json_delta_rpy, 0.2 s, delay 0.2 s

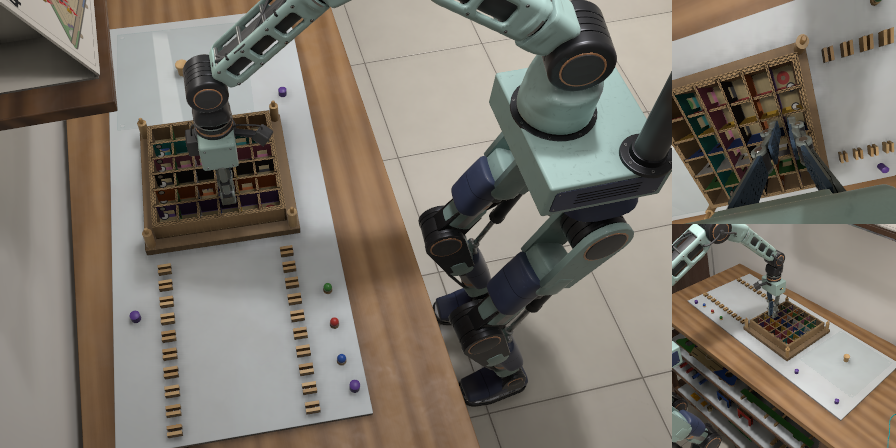R 611 -63 86, 0 0 -100, 5 100 0, 16. Base. Camera 602 793 1231, -12 -54 -83, -97 22 0

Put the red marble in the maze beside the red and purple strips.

{"arm": {"position": {"x": -20.2, "y": 39.9, "z": 5.3}, "rotation": {"roll": -0.4, "pitch": 0.2, "yaw": 4.5}, "grip": 0.26}}
